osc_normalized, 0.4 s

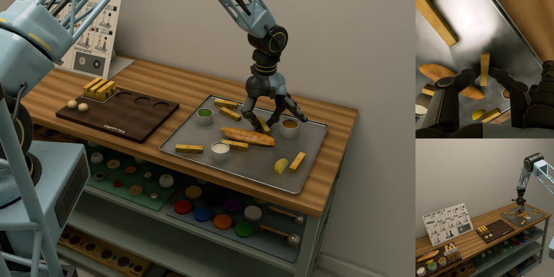R 655 -477 890, 2 -5 -100, 33 -94 5, 14, tips 0 -21 176, 30 120 161, 0 17 178, -30 119 162. Camera -404 -405 1600, 80 8 -60, 10 -99 1

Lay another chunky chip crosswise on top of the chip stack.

[0.041, 0.210, 0.309, -0.001, -0.002, 0.055, 0.99, 0.000, 0.000, 0.000, 0.000, -0.031, 0.024, 0.000, 0.000, 0.000, 0.000, -0.003, 0.008]
